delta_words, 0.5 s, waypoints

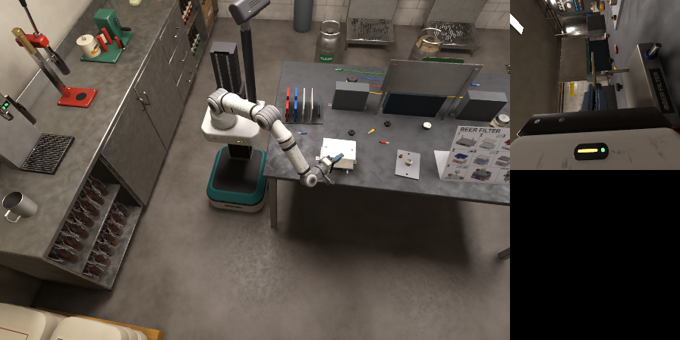R 362 1377 924, 81 -1 59, 0 100 1, 3. Base. Camera 1493, -5 85 53, 100 6 0

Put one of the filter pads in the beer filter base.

R right 2 down 19 away 1 tipaway 0 close 3 B500500500
